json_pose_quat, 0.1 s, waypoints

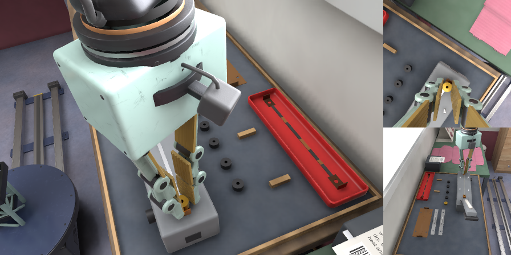R 584 -557 886, -1 0 -100, -90 -43 0, 17. Camera 562 -781 1245, 16 67 -72, 94 -34 -11
{"arm": {"position": [0.584, -0.557, 0.886], "rotation": [0.000, 0.844, -0.536, -0.003], "gripper": 0.017}}

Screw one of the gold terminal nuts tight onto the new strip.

{"arm": {"rotation": [0.000, 0.733, -0.681, -0.003], "gripper": 0.000}}
